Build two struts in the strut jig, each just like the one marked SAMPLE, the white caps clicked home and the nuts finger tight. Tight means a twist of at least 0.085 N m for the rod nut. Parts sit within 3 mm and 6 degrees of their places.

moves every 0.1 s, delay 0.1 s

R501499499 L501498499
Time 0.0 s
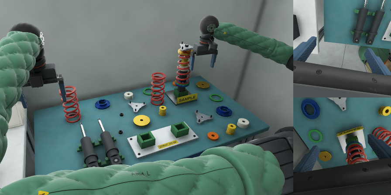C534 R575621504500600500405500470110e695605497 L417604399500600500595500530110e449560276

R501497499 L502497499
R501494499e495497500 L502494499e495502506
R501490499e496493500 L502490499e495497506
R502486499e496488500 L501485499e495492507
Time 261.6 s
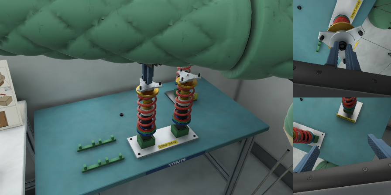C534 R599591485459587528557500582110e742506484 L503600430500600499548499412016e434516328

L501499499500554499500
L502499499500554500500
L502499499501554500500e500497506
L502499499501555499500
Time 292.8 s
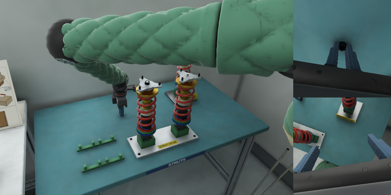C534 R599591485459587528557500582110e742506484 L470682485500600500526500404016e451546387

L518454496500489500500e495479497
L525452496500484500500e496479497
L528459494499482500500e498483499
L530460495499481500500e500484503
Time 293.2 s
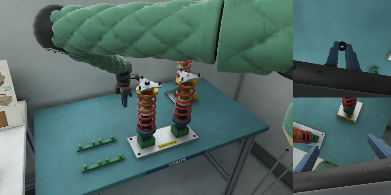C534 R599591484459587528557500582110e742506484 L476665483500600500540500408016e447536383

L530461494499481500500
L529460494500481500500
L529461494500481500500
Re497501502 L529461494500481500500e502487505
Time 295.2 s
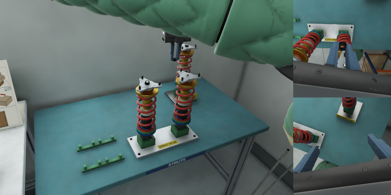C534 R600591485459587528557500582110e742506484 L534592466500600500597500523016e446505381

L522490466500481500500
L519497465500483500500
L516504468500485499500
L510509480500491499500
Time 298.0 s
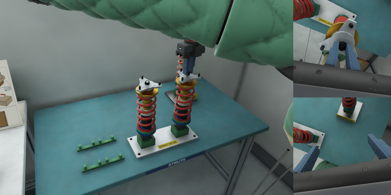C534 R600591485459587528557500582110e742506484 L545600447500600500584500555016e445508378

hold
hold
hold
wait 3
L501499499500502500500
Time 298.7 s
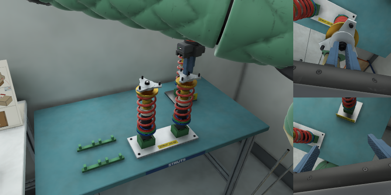C534 R600591485459587528557500582110e742506484 L545600447500600500584500555016e445508379

L501499499500515500500
L501499499500529500500
L501499499500542500500e503498506
L501499499500551500500
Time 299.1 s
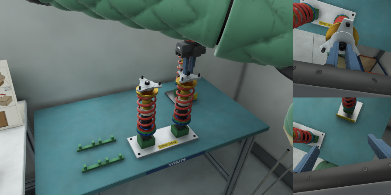C534 R600591485459587528557500582110e742506484 L545600447500600500593500536016e445508378

L501499499500555500500e503497506
L501499499500556500500
L501499499500556500500e503498506
L501499499500555500500
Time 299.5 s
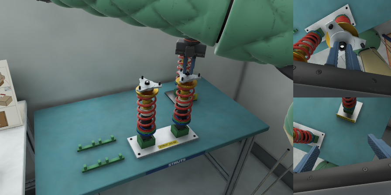C534 R600591485459587528557500582110e742506484 L545600447500600500592500462016e445506379

L501499499500555500500e502498505
L501499499500556500500
L502499499500555500500e502498505
L502499499500555499500
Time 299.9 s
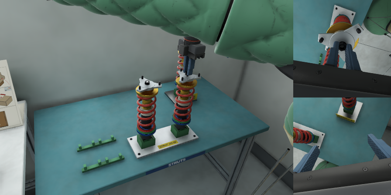C534 R600591485459587528557500582110e742506484 L545600447500600500536500407016e446505379

L501499499500556499500e503498504
L501499499500556500500
L502499499500557500500e503498506
L501499499500556500500
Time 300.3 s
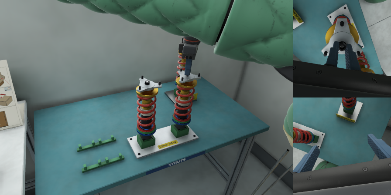C534 R600591485459587528557500582110e742506484 L545600447500600500459500409016e446504380

L501499499500556500500e502499505
L501499498500555499500
L501499499500555500500e502498505
L501499499500556500500
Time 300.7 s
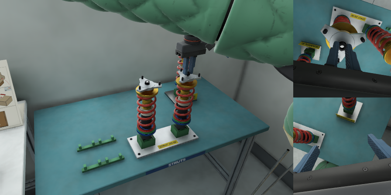C534 R600591485459587528557500582110e742506484 L545600447500600500406500467016e446503380

L501499499499555500500e502498506
L501499498500553500500
L501499499500549500500e502498505
L501499499500538500500
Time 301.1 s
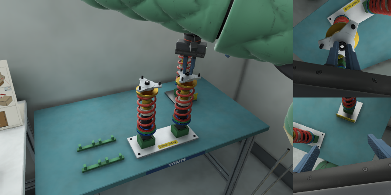C534 R600591485459587528557500582110e742506484 L545600447500600500410500544016e447502380

L501499499500522500500
hold
hold
hold
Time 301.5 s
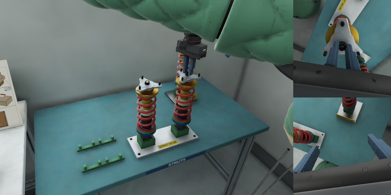C534 R600591485459587528557500582110e742506484 L545600447500600500432500574016e447501380

L501499499500500500515
L501499499500500500512
hold
hold
L501498499500492500500
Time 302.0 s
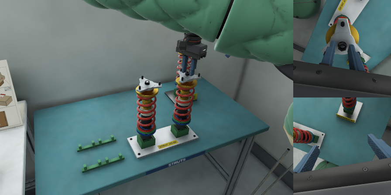C534 R600591485459587528557500582110e742506484 L545600447500600500432500573028e447501380

L501498499500479500500e502501504
L501499499500465500500
L501499499500454500500e501503504
L500498499500448500500
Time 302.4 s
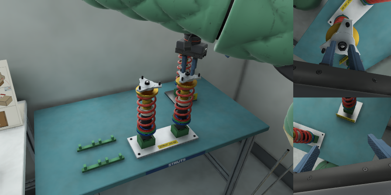C534 R600591485459587528557500582110e742506484 L545600447500600500414500552028e447502380

L500498499500446500500e501503503
L501499499500445501500
L501499499500446501500
L501499499500447500500e502504504
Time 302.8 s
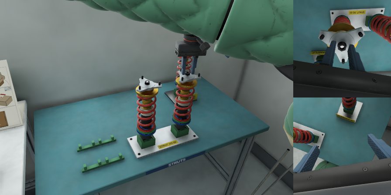C534 R600591485459587528557500582110e742506484 L545600447500600500405500469028e446503380

L501499499500445500500
L501498499500446501500
L501499499500445501500e500504504
L501499499500445500500
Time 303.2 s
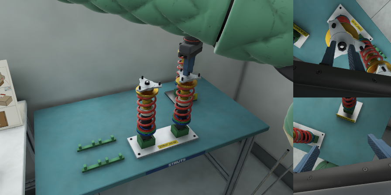C534 R600591485459587528557500582110e742506484 L545600447500600499455499410028e446504380

L501499499500446500500e502503504
L501499499500447500500
L501498499500446501500e501503504
L501498499500446501500
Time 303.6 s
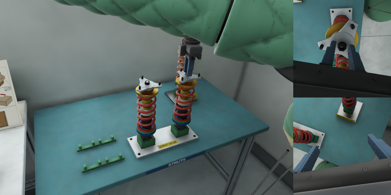C534 R600591485459587528557500582110e742506484 L545600447500600500523499403028e446505379

L501499499500445501500e500503504
L501499499500445500500
L501499499500445500500e501503503
L501499499500447500500
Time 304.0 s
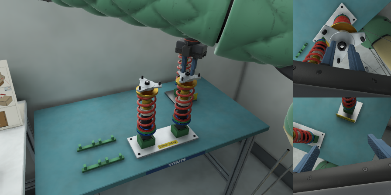C534 R600591485459587528557500582110e742506484 L545600447500600499585500448028e445506379

L501498499500445501500
L501498499500445501500e501504505
L501500498500445500500
L501499499501446500500e500503502
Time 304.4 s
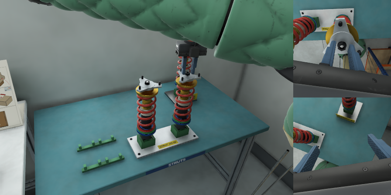C534 R600591485459587528557500582110e742506484 L545600447500600499597500523028e445508379

L501499499500447500500
L501498499500450500500e501503503
L501499499500457500500
L501499499500470501500
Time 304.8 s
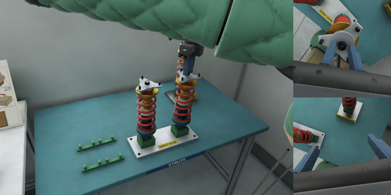C534 R600591485459587528557500582110e742506484 L545600447500600499548500588028e445509379

hold
L501498499500496500500
hold
hold
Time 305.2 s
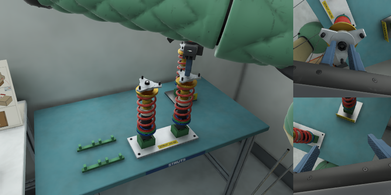C534 R600591485459587528557500582110e742506484 L545600447500600499529501596028e445510379

L500499499500501500472
hold
L501499499
hold
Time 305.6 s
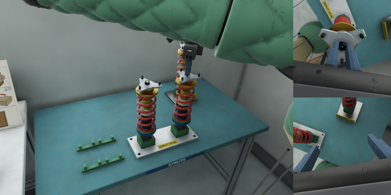C534 R600591485459587528557500582110e742506484 L545600447500600499530501595016e445510378

hold
hold
L501499499500507500500
L501499499500521500500e502497505
L501499499500535500500
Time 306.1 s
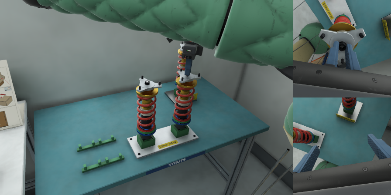C534 R600591485459587528557500582110e742506484 L545600447500600499537501593016e445510379

L501499499500547500500
L501499499500552500500e501499504
L501499499500553500500
L501499499500554500500e502497505
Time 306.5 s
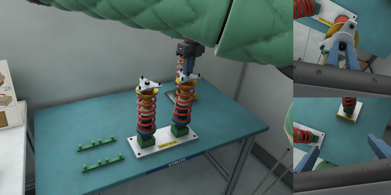C534 R600591485459587528557500582110e742506484 L545600447500600499591501541016e445508379

L501499499500555499500
L501499499500554499500e502498504
L501499499500554500500
L501499499500555500500e502498505
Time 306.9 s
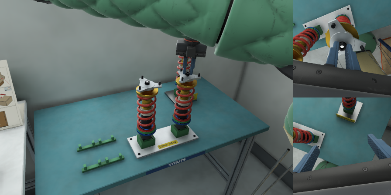C534 R600591485459587528557500582110e742506484 L545600447500600500597500474016e445507379

L501499499500555500500
L501499499500553500500e503497505
L501499499500554499500
L501499499500555499500e502498504
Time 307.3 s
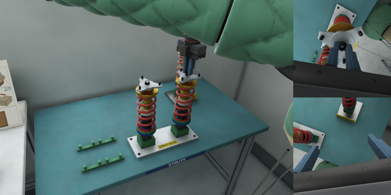C534 R600591485459587528557500582110e742506484 L545600447500600500550500413016e446506379

L501499499500555500500
L501499499500555500500
L501499499500555500500e503498505
L501499499500555500500
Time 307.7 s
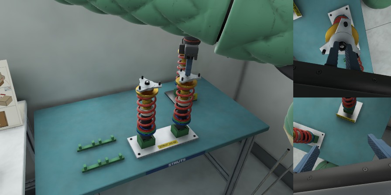C534 R600591485459587528557500582110e742506484 L545600447500600500472500404016e446505380

L501499499500553500500
L501499499500553500500e502499505
L501499499500554500500
L501499499500556500500e503497506
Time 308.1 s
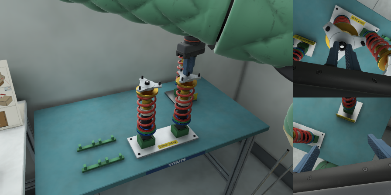C534 R600591485459587528557500582110e742506484 L545600447500600500413500450016e446504380

L501499499500555499500
L501499499500554499500e502498504
L501499499500555500500
L501499499500550500500
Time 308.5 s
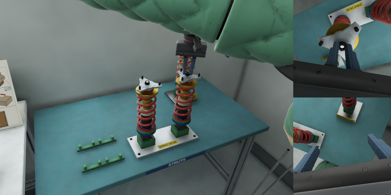C534 R600591485459587528557500582110e742506484 L545600447500600500404500528016e447502380

L501499499500543500500e502500504
L501499499500529500500
L501499499500514500500
hold
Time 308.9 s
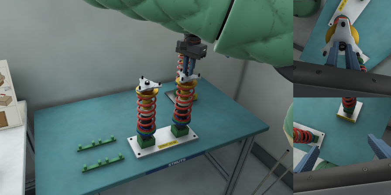C534 R600591485459587528557500582110e742506484 L545600447500600500432500573016e447501380

hold
hold
hold
L501499498
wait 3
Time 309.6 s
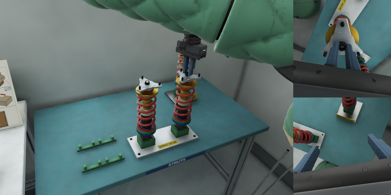C534 R600591485459587528557500582110e742506484 L545600447500600500432500574016e447501380

L501499499499500500515
L501499499499500500512
L501499499500500500500
hold
L501499498500492500500
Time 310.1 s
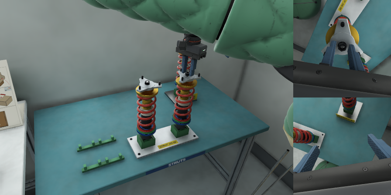C534 R600591485459587528557500582110e742506484 L545600447500600499432500574028e447501380

L501499499500479500500
L501499499500465500500e501502504
L501499499500453500500
L501498499500448501500e500503504
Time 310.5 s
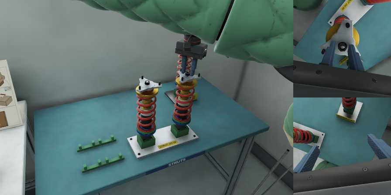C534 R600591485459587528557500582110e742506484 L545600447500600499415501552028e447502380

L500499499500445501500
L501498499500446501500e501503504
L501499499500445500500
L501499499501446500500e501503503
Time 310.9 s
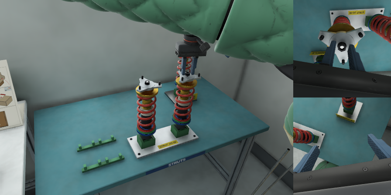C534 R600591485459587528557500582110e742506484 L545600447500600499403500477028e446503380

L500499499500447501500
L501499499500445501500e501503505
L501499499500446500500
L501498499500445500500e501504503
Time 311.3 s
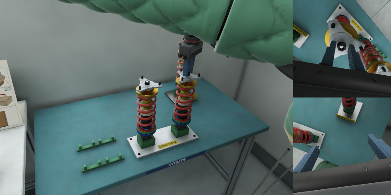C534 R600591485459587528557500582110e742506484 L545600447500600499447499415028e446504380

L501498499500446500500
L501499499500446501500e502503505
L501499499500445501500
L501498499500446500500e501504503
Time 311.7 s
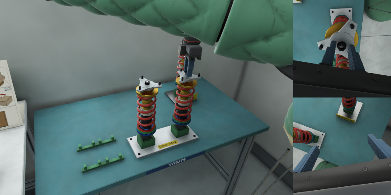C534 R600591485459587528557500582110e742506484 L545600447500600500522500403028e446505379

L501498499500446500500
L501499499500446500500e501503504
L501499499500446501500
L501499499500446501500
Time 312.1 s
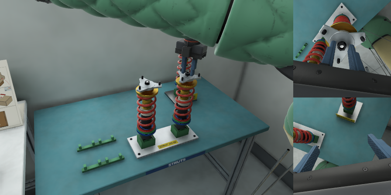C534 R600591485459587528557500582110e742506484 L545600447500600500585500447028e445507379

L501499499500446500500e501506503
L501499499500446500500
L501498499500445500500e501503503
L501499499500445500500
